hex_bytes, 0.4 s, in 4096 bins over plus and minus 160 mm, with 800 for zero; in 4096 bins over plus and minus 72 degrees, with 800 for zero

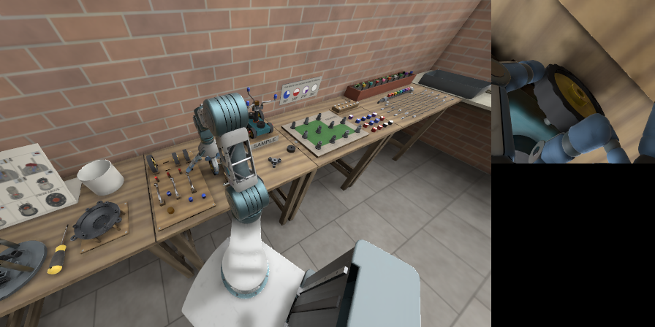R -174 634 597, 0 100 0, -45 0 89, 92, tips 0 -55 157, 126 0 136, 0 56 158, 24 0 98. Base. Head -54 46. Camera 1558, 0 72 69, 100 0 0

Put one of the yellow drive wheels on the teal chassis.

77A80180780080080084D800800800800800800800800800800800800800800800800800
